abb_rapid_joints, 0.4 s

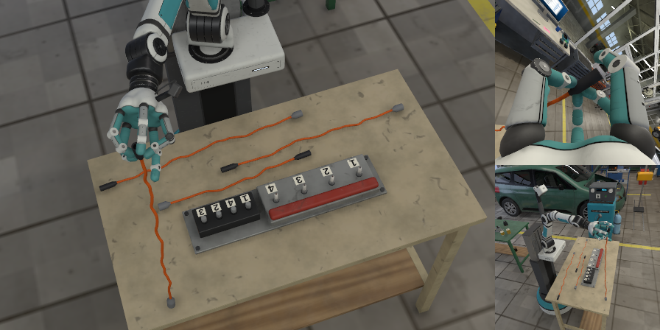R joints 25 12 71 32 16 61, 763 -282 1515, 95 -28 -12, -28 -96 -4, 13, tips 0 -16 133, 51 -17 152, 8 12 133, -8 11 132, -61 -20 154. Torso joints 654. Base. Camera 1540 -232 2618, -53 11 -84, 28 96 -4
MoveAbsJ [24.7,12.2,70.7,31.6,16.4,60.9], vmax, fine, tool0;
g_MoveTo 13.3;
Set_thumb [0.0,-15.8,132.5];
Set_index [51.0,-16.6,151.8];
Set_middle [8.2,12.2,133.0];
Set_ring [-7.7,11.0,131.8];
Set_little [-61.4,-19.8,154.5];
Set_torso [653.9];
Set_base [0.0,0.0,0.0];

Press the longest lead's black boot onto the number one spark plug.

MoveAbsJ [20.5,8.6,75.9,15.6,12.9,69.7], vmax, fine, tool0;
g_MoveTo 0.4;
Set_thumb [0.0,-6.7,125.1];
Set_index [51.1,-16.6,151.8];
Set_middle [6.3,4.9,128.6];
Set_ring [-5.4,4.1,126.7];
Set_little [-61.0,-19.6,154.5];
Set_base [-0.1,-0.1,0.0];
